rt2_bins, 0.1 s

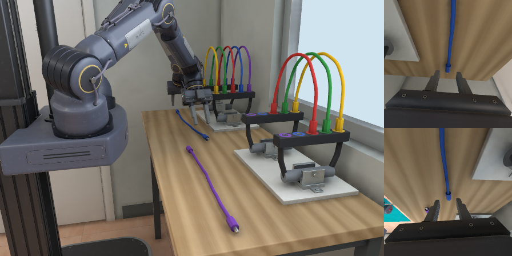R 456 81 62, 7 -49 -87, 99 14 0, 40. L 427 439 61, 1 50 -87, -100 3 0, 40. Base. Camera 185 -989 376, 20 93 -30, 98 -22 -1

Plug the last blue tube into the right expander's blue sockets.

0 129 121 119 128 128 128 192 128 135 119 128 129 128 192 128 128 128
